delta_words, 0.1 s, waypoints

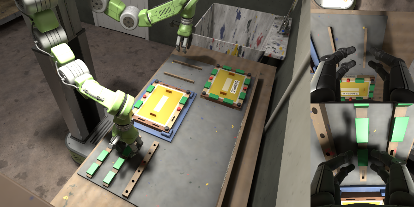R -107 764 483, 0 100 0, -89 0 45, 38, tips 18 -27 147, 18 27 147, -18 27 147, -18 -27 147. L 160 683 1076, 0 100 0, 45 0 89, 30, tips 18 23 146, 18 -23 146, -18 -23 147, -18 23 147. Base. Camera 813, 0 72 69, 100 0 0

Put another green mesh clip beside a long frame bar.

R down 2 tipaway 0 close 2t500503500i500497500m500497500r500503500 L right 0 tipright 1 open 1t500501500i500499500m500500500r500500500 B501500500
